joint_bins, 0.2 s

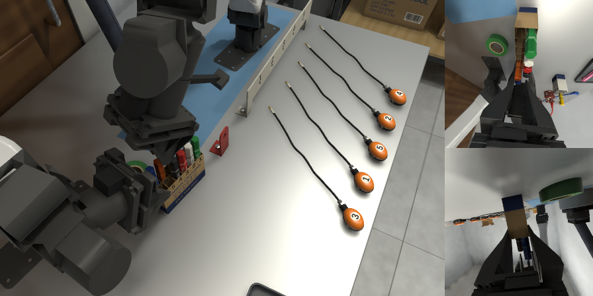R joints 3 -31 156 47 22 -80, 191 -153 63, 2 93 -38, -100 2 1, 34. L joints 69 21 80 53 73 -28, 189 -121 131, -12 -50 -86, 98 -20 -2, 23. Camera 451 -304 571, -36 45 -82, 80 60 -2

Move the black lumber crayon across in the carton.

128 128 128 128 128 128 112 122 123 134 127 125 124 79
